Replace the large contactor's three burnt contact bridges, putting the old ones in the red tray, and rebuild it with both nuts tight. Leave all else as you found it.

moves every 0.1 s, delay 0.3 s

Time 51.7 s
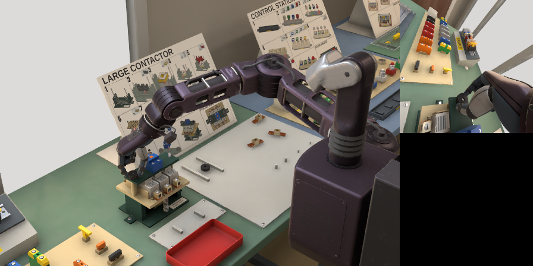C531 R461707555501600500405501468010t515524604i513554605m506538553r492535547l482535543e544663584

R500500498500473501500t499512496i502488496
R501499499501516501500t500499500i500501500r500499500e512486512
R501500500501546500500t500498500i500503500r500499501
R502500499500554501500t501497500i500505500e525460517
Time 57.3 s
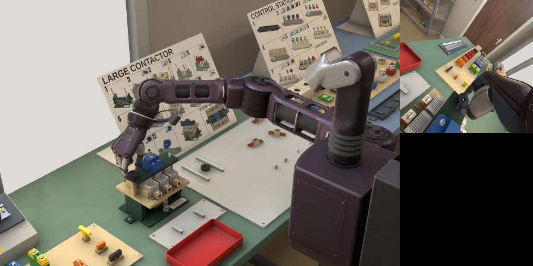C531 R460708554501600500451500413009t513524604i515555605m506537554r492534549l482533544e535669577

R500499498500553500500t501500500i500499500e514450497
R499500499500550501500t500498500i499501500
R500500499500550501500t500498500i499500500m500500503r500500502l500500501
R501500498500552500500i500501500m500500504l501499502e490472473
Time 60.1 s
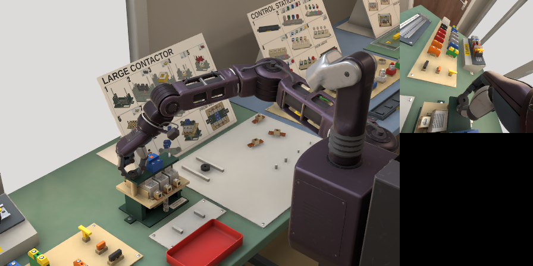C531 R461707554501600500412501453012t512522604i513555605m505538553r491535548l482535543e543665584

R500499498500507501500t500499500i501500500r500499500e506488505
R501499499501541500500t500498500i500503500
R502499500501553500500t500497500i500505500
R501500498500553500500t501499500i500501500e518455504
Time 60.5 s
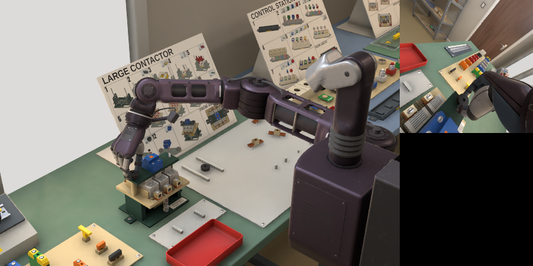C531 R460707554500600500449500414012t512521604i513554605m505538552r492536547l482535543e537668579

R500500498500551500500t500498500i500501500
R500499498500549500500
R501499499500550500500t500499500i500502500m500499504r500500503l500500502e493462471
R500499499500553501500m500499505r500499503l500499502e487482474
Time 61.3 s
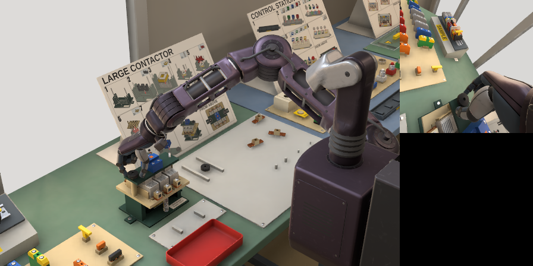C531 R461707554500600500407500536018t512519604i513560605m505537556r492534550l482534545e540642571

R501501498500540499500t500504500i499496500m500500502e480498462
R501499498500497499500t500499500i499496500e501498501
R501499498500459500500t500499500i500499500e520509541
R502499501499442500500t500505499i501493498r500500499l500500499
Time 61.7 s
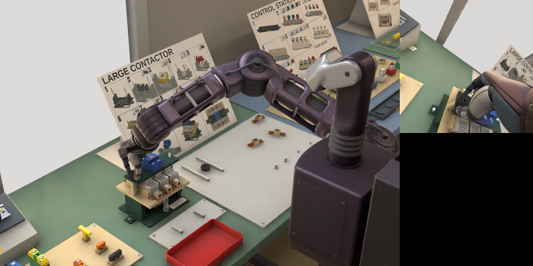C531 R461708555500600500462500592014t512520604i513557605m505536562r492534555l482532550e530645558

R502499500499440500500t501512497i502487496m500500498r500500497l500500498
R501499498500439500500t502516496i503484495m500500497
R500499497500441500500l501500498e521520531
R500499498499444500500t500514496i502484495m500500497r500500498l501500498
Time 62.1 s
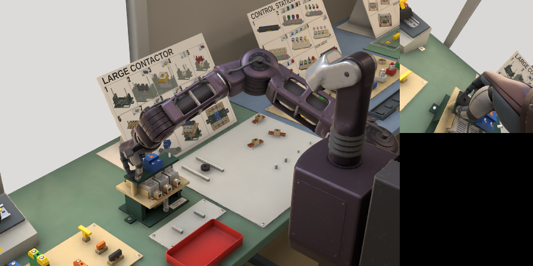C531 R461707555500600500420500560012t513522604i513555605m505537562r492534555l482532550e539649574

R500499498499446500500i502484495r500500498
R500499498500448500500m500500497r500500498l500500498e497531505
R500499498500448500500t501514496r500500498l500500498
R500499498500447500500
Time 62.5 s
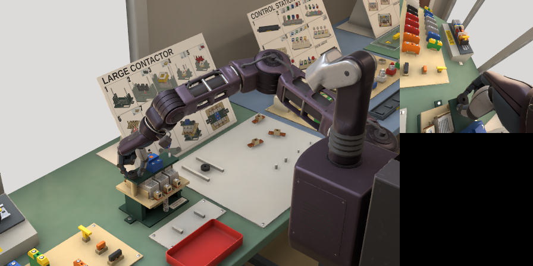C531 R461707554501600500400501495010t513524604i513555605m505537559r492534553l483532548e545656583

R501500499500444500500t501513496i502485495m500500498r500500498e469517469
R501499498500469501500t501506498i501493498m500500499r500500499e483501481
R501499498501512501500t500499500i500500499m500500501r500500501l500500501
R502499500501544500500t500499500i500503500e527477525
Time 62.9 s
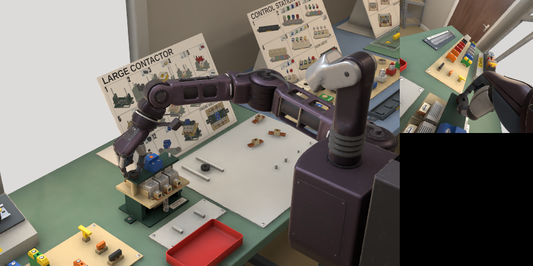C531 R461707554501600500435501424010t513523604i513555605m505537556r492533550l482533545e537669578

R502499500500554501500t500497500i500505500
R500499499500553501500t501499500i500501500e518451502
R499500499500551501500t500499500i500501500
R500499499500550500500
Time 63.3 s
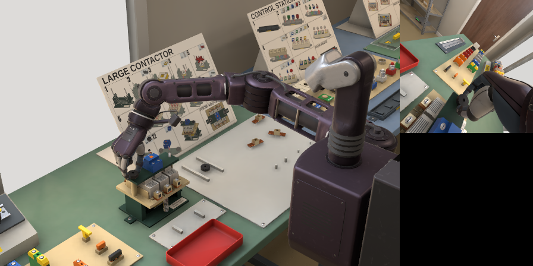C531 R461707554501600501422501437014t512521604i513557605m505537556r492533551l482533546e543661583

R501499498500551500500m500500503r500500502l500500501e492464472
R500499499500553500500t500499500i499501500m500500504l500500503e486484475
R499500499500556501500m500500504e480500477
R499499499500559501500r500500502e475511475
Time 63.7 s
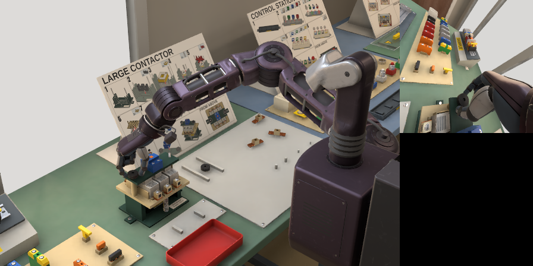C531 R461707554501600501400501502016t512520604i513559605m505537557r492533551l482533546e544642575

R499499498500560501500t500504500i500496500m500500502r500500503l500500502e470522474
R501501497500561500500e469510457
R501501498500537500500t500499500
R501499497501491500500i500496500e504500507
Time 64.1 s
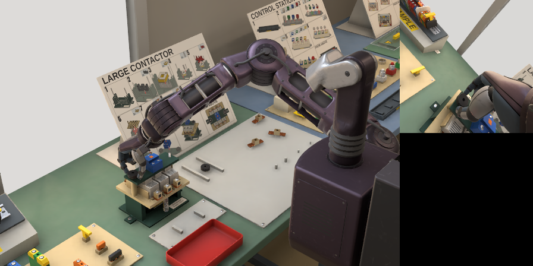C531 R461707555500600500430500571017t512519604i513560605m505536561r492533554l482532549e535645566

R502499499500456499500t501500500i500499500e521510543
R502499501499441499500t501508499i501493498m500500499r500501499l500501499
R501499500499439500500t501514497i502487496m500500497r500500498l501500498e529512545
R500499498499439500500t501516496i502485495r500500497l501500498
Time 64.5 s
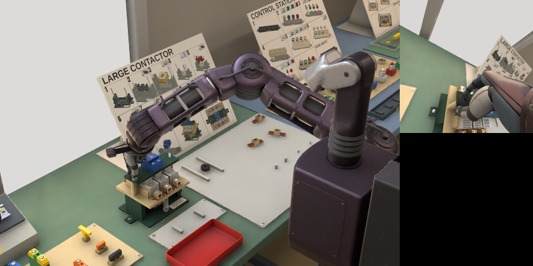C531 R460707554500600501458499591015t512520604i513558605m505536562r492533556l482532550e531646560

R500499498499441500500m500500497l501500498
R500499498499444500500i502485495m500500497r500500498l501500498
R500499499500446501500r500500498l500500498e505530514
R500499498500448501500m500500497r500500498l500500498
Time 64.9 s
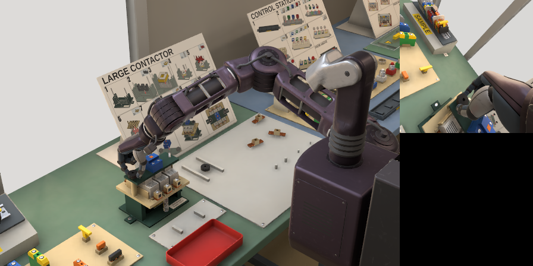C531 R461707554501600500402501521010t513523604i513555605m505536559r492534553l483533548e544653581

R500499498500448500500r500500498l500500498e486528493
R500499498500446500500
R501499499500445500500t500513496i502487496m500500498r500500498l500500499e467512467
R501499498500474501500t500506499i501494499m500500499r500500499
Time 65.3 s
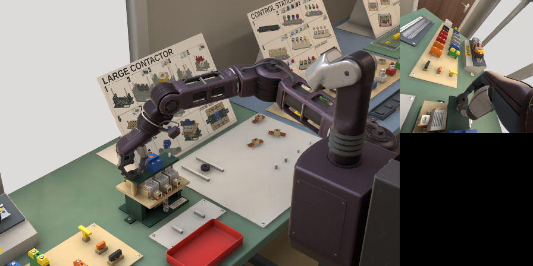C531 R461707554500600500413500451010t513523604i513555605m506536556r492533551l483533546e543666584

R500499498501517501500t500499500i500501500m500500501r500500501l500500501
R501499500501546501500t500498500i500503500e528477526
R502499499501553501500t501497500i500505500
R501499499500553501500t501500500i500500499e517449501
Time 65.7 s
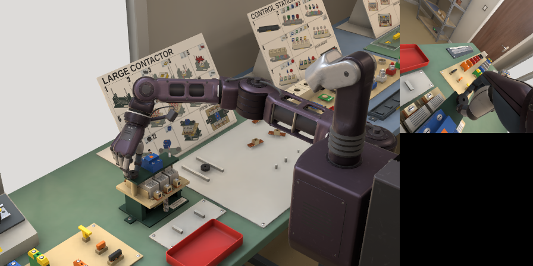C531 R460707554501600500447500415011t513522604i513554605m506536554r492533549l482533545e538668579

R500500498500551501500i500499500
R500500499499549500500t499500500m500500502r500500501l500500501
R500500498499550500500t499499500i500501501m500500503r500500502e491468472
R500499499500554500500l500500501e485486475
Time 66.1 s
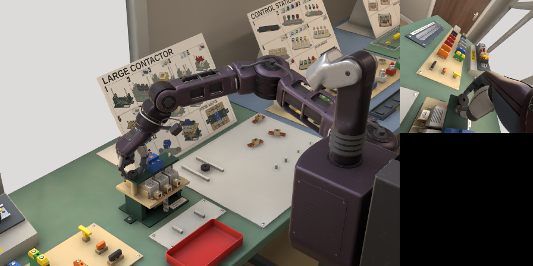C531 R461707554500600501404500471015t514520604i513558604m506536556r492533551l482533546e545650581

R500499499500557501500t500499500l500500501e480500476
R499499499500559501500t500501500i500499500m500500503r499500503l500500503e474512475
R499499498500560500500t500505500i500495500m500500504e470521472
R501501498500561499500e468508454
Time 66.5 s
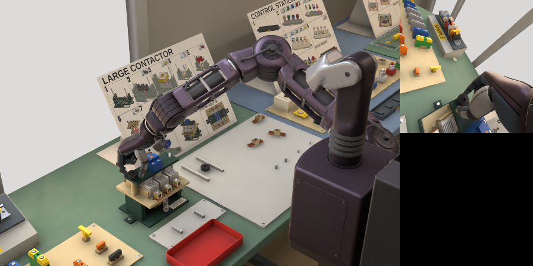C531 R461707554501600500408500540016t513520604i513559605m506536558r492533552l482533547e540642571

R501501498500547500500t500499500i500495500r500501501e477495452
R500498498501525501500t501504499i501497499
Rt501510497i501491497m500500499r500501499l500500499
Rt502516496i503485495m500500497r500500497l501500498
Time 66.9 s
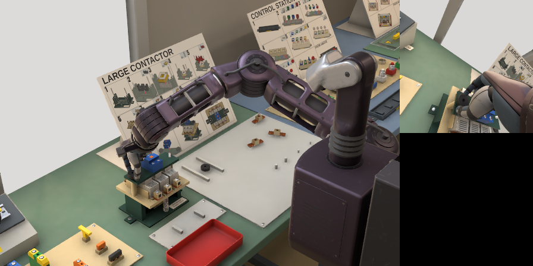C531 R461707555500600500466500594013t512521605i513556606m506536562r491533555l482533550e529645556

Rt501516496i502484495
Rm500500497l501501498
Rm500500497r500500498l501500498
R501499498r500500498l500500498
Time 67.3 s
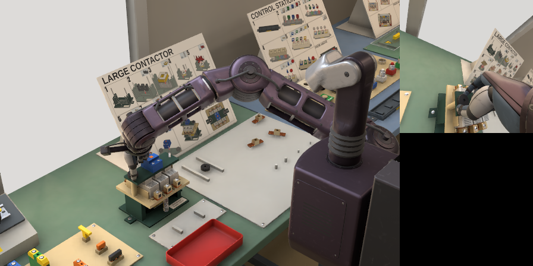C531 R461707554500600500477500597010t513523604i513554605m506536560r492534554l482533548e528644553

Rm500500497r500500498l500500498
hold
Rm500500497r500500498l500500498
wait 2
R501500499500477499500m500501499r500501498l500501499e511503526
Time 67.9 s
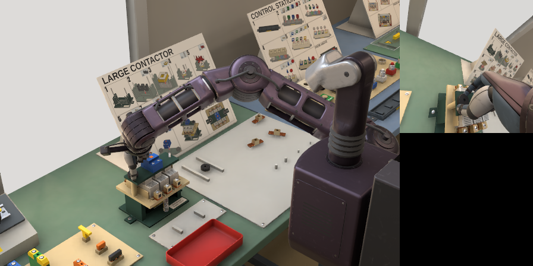C531 R461707554500600500477500597010t513524604i512555605m506536554r492534550l482533545e528644553

R501499498500454499500e522510551
R502499499499440500500
R502499499499440501500
R502499498500439500500
R502499498500440500500
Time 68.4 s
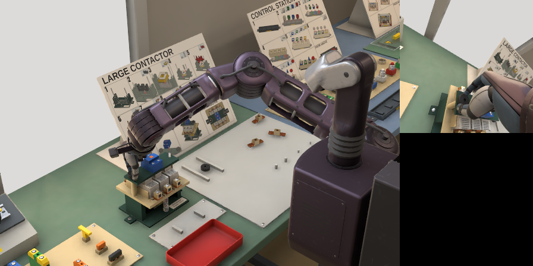C531 R461707554501600500441500581010t513524604i512555605m506537553r492534548l482534543e535647568

R501499499500442500500
R501499499499445500500
R501499499499448500500e500529509
R501499499499449500500
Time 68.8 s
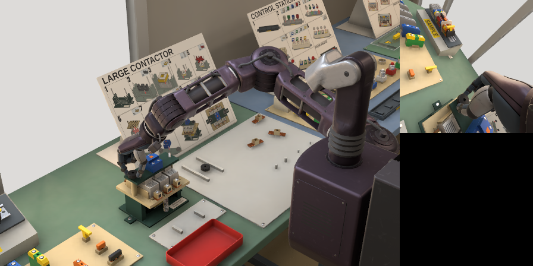C531 R461707554501600501401501512010t513525604i512556605m506537553r492535548l482534543e545655582

R501499499500448500500
R501499500500446500500t499513496i503482494r500501499l500501499e472521476
R501499499500456500500t499509498i502488497r500501500l500501500e473506472
R500499499500494501500t500502499i501497499r499500500l500500501
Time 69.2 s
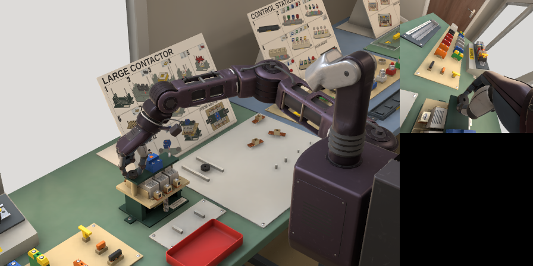C531 R461707554501600500418501443010t513525604i512556605m506537553r492535548l482534543e542667583

R500499499501533501500t501499500i500502500r500499500l500499501e521482519
R502499500500552501500t501498500i500505500l500499500
R501499499500554501500t501500500i500501500e521455508
R500500498500552500500t500498500i500501500
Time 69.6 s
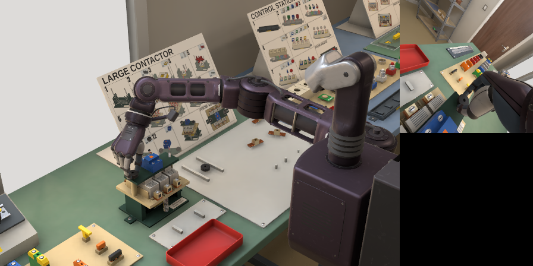C531 R461707554500600500441501419012t512523604i513556605m506537553r491535547l482535543e540666581

R500500498500549500500t500498500i500501500e501446477
R500500498499550500500e494456471
R500500499500552501500t500498500m500499502r500500502l501500501e488477474
R499500499500555501500m500500505r500501504e482496477
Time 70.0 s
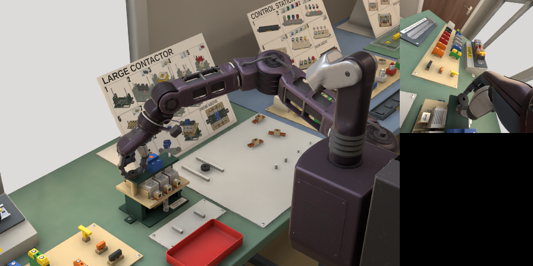C531 R461707554501600501402501479015t513522604i513559606m506537553r492534547l481534543e545647579

R499499499500558501500i500499500m500499506r500500504l501499504e476507475
R499499498500560501500t500505500i500494500m499500507r500499507l500499506e471519475
R500500498500561500500t500505500e468516464
R501501498500551499500i500494500l500500503e474501455
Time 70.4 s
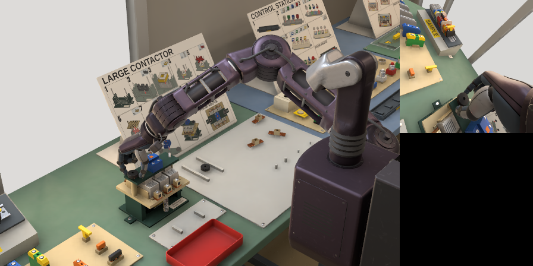C531 R461707555500600500413500549017t513520604i513561606m506537556r492535550l482534544e539642570

R501500497500511499500i501496499m500500501e494497487
R500500498500469500500t502510498i501491497m500500499r500501498l500500499e515507531
R501500500499445500500t502514496i503483495m500500497r500500497l501500498
R502499500499440500500t501510497i502488496
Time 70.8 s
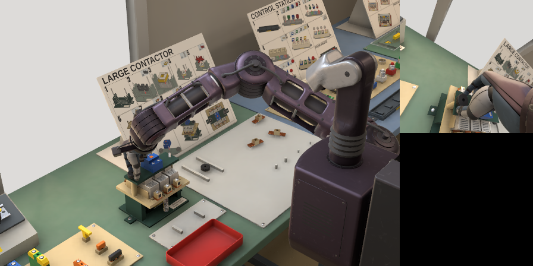C531 R461707555500600500463500593013t511521605i513556606m505536562r492533556l482533550e530645559

R501499498500440500500t500512496i502488496m500500497r500500498l501500498
R501499498500439500500t499514496i501486496m500500497r500500498l500500498
R501499498500442500500t500515496i502484495r500500498l500500498
R500499499499446500500t501514496m500500497r500500498l500500498
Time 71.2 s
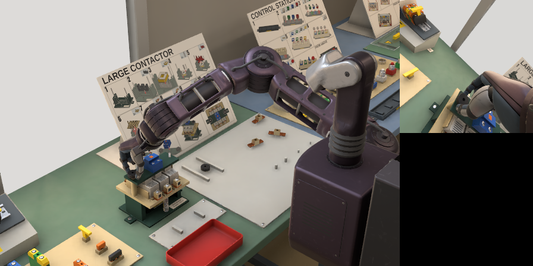C531 R461707554500600500413500549010t514523604i513556605m505537559r492533553l483533548e541650577

R500499499499448500500t501513496i503483494r500500498e499529508
R500499499499449500500m500500498r500500498l500500498
R500499498500448500500m500500498r500500498
R500499499500445500500e470521473
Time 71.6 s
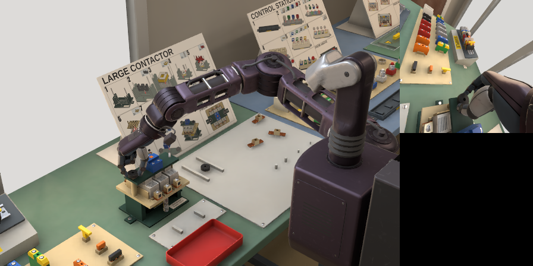C531 R461707554500600500404500473010t513524604i513556605m505537556r492533551l482533546e545661585

R501499498500459500500t500509498i501490498e475503473
R501498498501499501500t500501500i500498500m500500501r500500501l500500501
R501498499501536501500t500499500i500502500
R502499500500552501500t500498500i500505500
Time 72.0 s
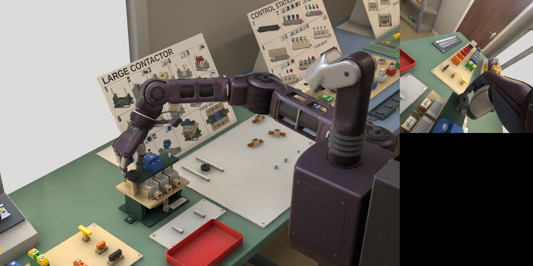C531 R461707554501600500445500416010t513524604i513555605m505537554r492533549l482533544e536669577

R501499499500553501500t501501500i500499500e520454506
R500500498500551500500t501499500i500500499
R500499498500550500500t500499500i500501500
R500500499500551500500e494459471
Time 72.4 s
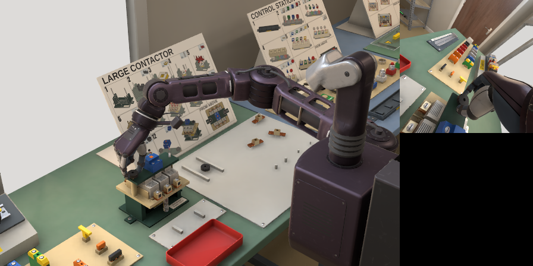C531 R461707554500600500415500448014t512522605i513559605m505537555r492533550l482533545e544658583

R500499499500553501500i500501500e488478474
R500499499500556501500t500498500m500500504r500500502l500500501e482497477
R499499499500558501500m500500505l500500502e476507475
R499500498500560501500t500505500i499496500m500500507r499501505l500500505e471520475
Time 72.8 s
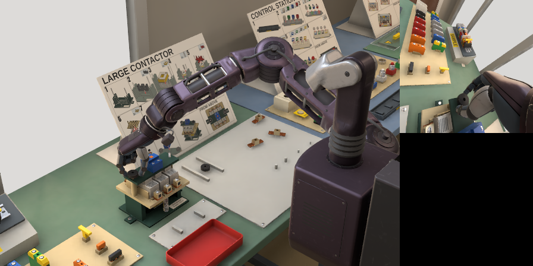C531 R461707554501600501401501514015t513521605i513560605m505537555r492533550l482533545e543641574

R500500498500561500500e469515463
R501501498500547499500i499496500e476500457
R501499498500506499500t501500500i500495500e497497492
R500500498499465500500i500495500e516508535
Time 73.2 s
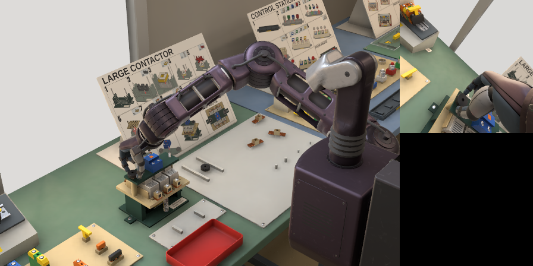C531 R461707554499600500442499581014t512521605i513558605m505536561r492534553l482533548e532646563

R501500500499444500500t502507498i501493498
R501500500499440500500t501514496i502487496m500500498r500500498l500500498
R501499498500439500500t502519494i503484494m500500497l501500498
R501499498500440500500t501518495r500500498
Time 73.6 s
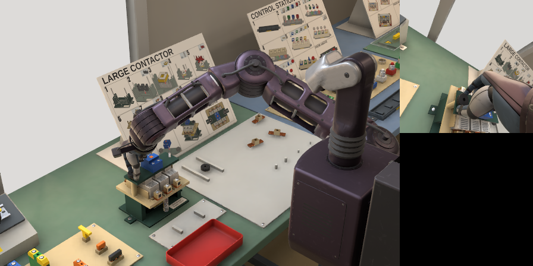C531 R461707554500600500438500578013t512521605i512557606m505536562r491534555l482533550e536647569

R501499498499444500500t500513496i502487496m500500497r500500498l501501498
R500498498499446500500t499506499i501493498m500500497r500500498
R500499498500448500500i501491498r500500498l500500498e498528506
R500499498500448501500t500509498i502489497m500500497r500500498l500500498
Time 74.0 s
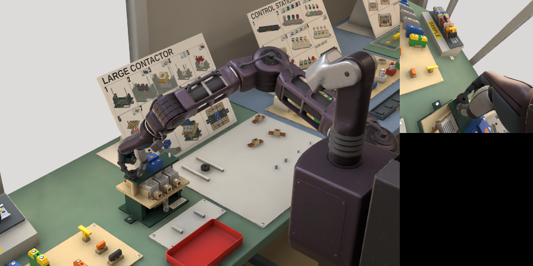C531 R461707554500600500400500507009t513525604i513556605m505537559r491534553l482533548e545655583

R500499498501447501500t500511497i502487497r500500498
R500499499500445500500t500513496i502486496m500500498r500500498l500500498e470520472
R501499498500463500500t500507498i501492498r500500499l500500499e476503476
R501499498500503500500t499500500i500499500m500500501r500500501l500500501
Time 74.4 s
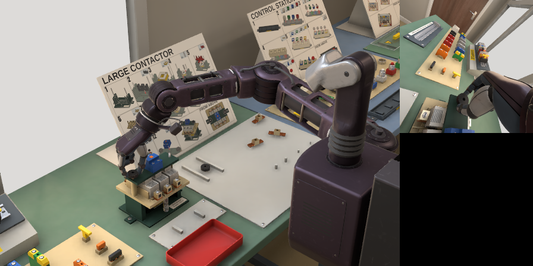C531 R461707554500600500420500440010t513524605i512556605m505537556r492534551l482534546e541667583

R501499499502538500500t500498500i500503500e526480522
R502499499501553501500t501497500i500505500
R501499499500553501500t501500500i500501500e519453505
R500499499500551501500t501499500i500501500
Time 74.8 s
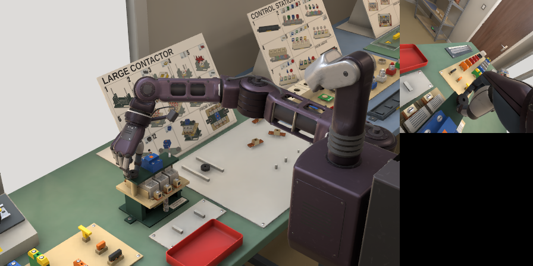C531 R461707554501600500444500417011t512522605i512555605m505537555r492534550l482534545e537668578

R500499499500550500500t500497500m500500501r500500501
R501500498500551500500t500497500m500500504r500500502l500500501e493460471
R500500499500553500500t500498500m500500505r500500503e487480474
R499499499500556501500r500500502l500500501e481498477
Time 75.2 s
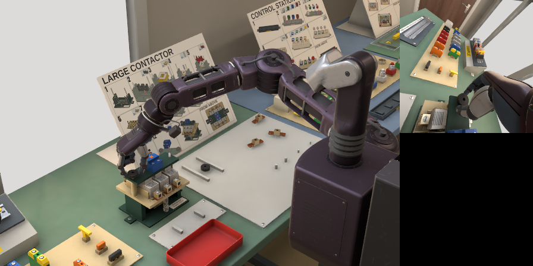C531 R461707554500600501402501482015t513521605i512559605m505537556r492534551l482534546e545646579

R499499499500558501500r500500502l500500501e476509476
R499499498500560501500t500506500i500494500m500500502r500500502l501499503e471521475
R500500497500561500500e469513461
R501501498500553500500i500494500e473498449
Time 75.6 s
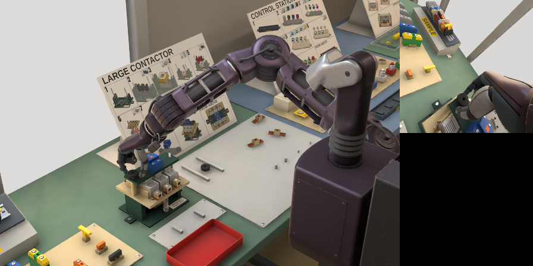C531 R461707554500600500415500553018t513519605i512560605m505536561r492534553l482534547e538642569

R501499498501531500500t501503499
R501499498500512500500t501509498i501492498m500500499r500500499l500500499
Rt502510497i502489496m500500497r500500497l500500498
Rt501506498i502491497
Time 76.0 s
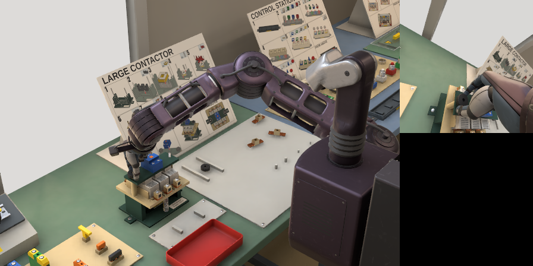C531 R461707554500600500474499596012t512521605i512556606m505536562r492534555l482533550e529644554

R501499499500498500500i501493498m500500497l501500498
R501499499500481500500m500500497r500500498l501500498e509500520
R501499499500458500500r500500498e519508546
R501499499500444500500
